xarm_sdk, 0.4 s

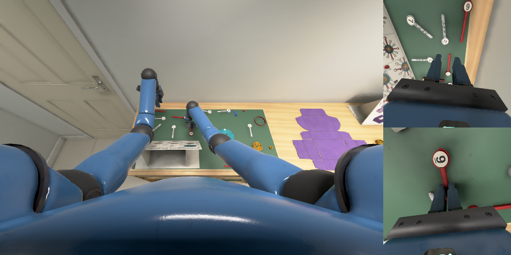R 560 -4 22, -5 1 -100, 11 99 0, 10. L 642 220 190, 0 0 -100, 97 -23 0, 28. Base. Head 0 62. Camera 93 0 870, 47 0 -88, 0 -100 0
right.set_servo_cartesian([560.2, -3.8, 22.2, 180.0, -2.8, 173.8])
right.set_gripper_position(89)
left.set_servo_cartesian([642.2, 219.7, 190.4, -180.0, 0.1, 76.8])
left.set_gripper_position(252)
base.move(0.0, 0.0, 0.0)
head.move(0.0, 61.8)

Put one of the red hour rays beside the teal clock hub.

right.set_servo_cartesian([553.2, -11.4, 53.1, 180.2, -2.8, 167.5])
right.set_gripper_position(0)
left.set_servo_cartesian([643.1, 219.7, 189.9, -179.9, 0.1, 76.8])
base.move(-0.2, -0.1, 0.0)
